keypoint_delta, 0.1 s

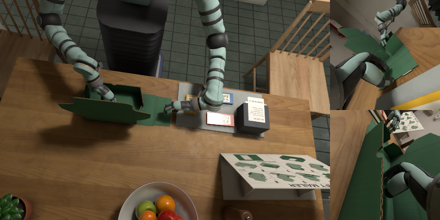R -134 960 372, -7 97 -23, 82 -7 -57, 30, tips 13 18 104, 18 61 105, 4 61 105. L 142 949 348, -39 92 -4, 91 39 10, 25, tips 13 -20 104, 18 -58 105, 3 -59 105. Base. Camera 977, 12 93 34, 99 -12 0

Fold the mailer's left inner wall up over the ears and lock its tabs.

R498507500498501503506499498t506498501i500500500 L499503499505501500496498501t500500500i500500500m500501500 B500500500
